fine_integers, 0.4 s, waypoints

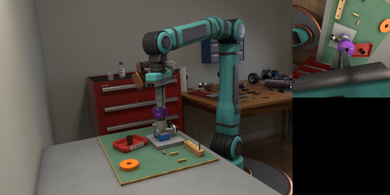R 495 222 157, 0 0 -100, 81 58 0, 6. Camera 803 1072 372, -28 -94 -20, -95 30 -8
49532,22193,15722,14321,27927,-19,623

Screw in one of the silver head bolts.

49576,22348,15921,21491,22870,-26,0
